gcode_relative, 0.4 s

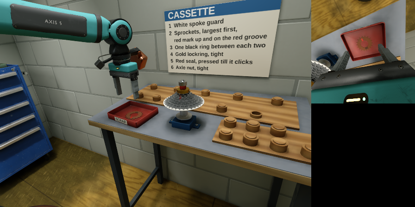R 589 155 110, 0 0 -100, -50 87 0, 86. Base. Camera 473 -503 351, 30 86 -41, 93 -37 -10

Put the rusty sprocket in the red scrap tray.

G91 G1 X-25.3 Y-20.5 Z48.9 A0.1 B-0.1 C0.0 S85.9
